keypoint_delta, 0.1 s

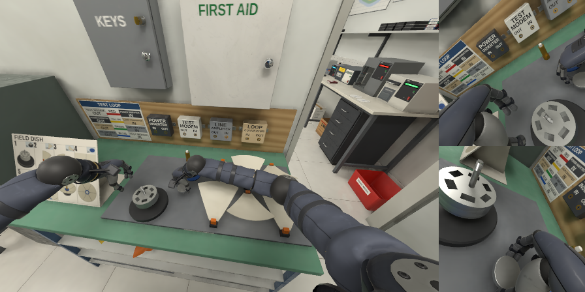R -176 576 436, 0 100 0, -79 0 61, 50, tips 15 9 125, 24 73 126, 6 74 126, -10 40 66, -21 39 59. L -358 444 357, 2 100 7, 2 7 -100, 41, tips 15 -19 125, 24 -75 125, 6 -75 125, -10 -40 66, -22 -39 60. Base. Camera 1469, 0 61 79, 100 0 0

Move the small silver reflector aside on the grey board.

R500500500487500510513500490t501508499i500496500m500495499r500500500l500500499 L500500500500500496500500505t500500500i500501500m500500500r500500500l500500500 B500500500
